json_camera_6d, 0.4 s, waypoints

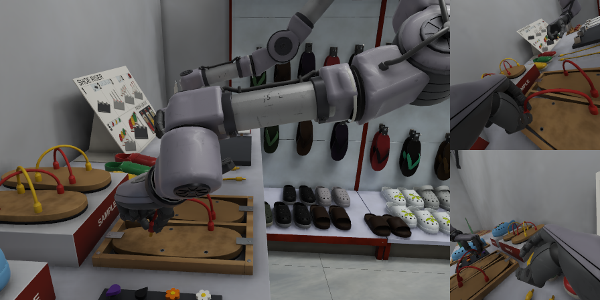R -152 -38 903, 19 77 -61, -90 -11 -42, 11, tips 15 29 124, 22 65 126, 5 44 74, -11 40 66, -27 38 59. L -126 129 570, -9 83 55, 73 43 -53, 4, tips 15 -38 123, 21 -57 125, 5 -56 125, -12 -42 56, -28 -39 51. Base. Camera 390, 0 -94 -34
{"right": {"position": [-0.152, -0.038, 0.903], "rotation": [0.388, -0.626, -0.676, -0.903, -0.111, -0.416], "gripper": 0.011, "thumb": [0.015, 0.029, 0.124], "index": [0.022, 0.065, 0.126], "middle": [0.005, 0.044, 0.074], "ring": [-0.011, 0.040, 0.066], "little": [-0.027, 0.038, 0.059]}, "left": {"position": [-0.126, 0.129, 0.570], "rotation": [0.675, -0.360, 0.644, 0.733, 0.431, -0.527], "gripper": 0.004, "thumb": [0.015, -0.038, 0.123], "index": [0.021, -0.057, 0.125], "middle": [0.005, -0.056, 0.125], "ring": [-0.012, -0.042, 0.056], "little": [-0.028, -0.039, 0.051]}, "base": [0.000, 0.000, 0.000]}

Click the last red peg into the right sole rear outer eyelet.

{"right": {"position": [-0.152, -0.038, 0.903], "rotation": [0.388, -0.626, -0.676, -0.903, -0.111, -0.416], "gripper": 0.010, "thumb": [0.015, 0.028, 0.124], "index": [0.022, 0.065, 0.126], "middle": [0.005, 0.044, 0.074], "ring": [-0.011, 0.040, 0.066], "little": [-0.027, 0.038, 0.058]}, "left": {"position": [-0.124, 0.143, 0.573], "rotation": [0.562, -0.546, 0.622, 0.825, 0.315, -0.469], "gripper": 0.000, "thumb": [0.017, -0.060, 0.114], "index": [0.020, -0.044, 0.119], "middle": [0.005, -0.044, 0.118], "ring": [-0.012, -0.042, 0.056], "little": [-0.027, -0.039, 0.051]}, "base": [0.000, 0.000, 0.000]}
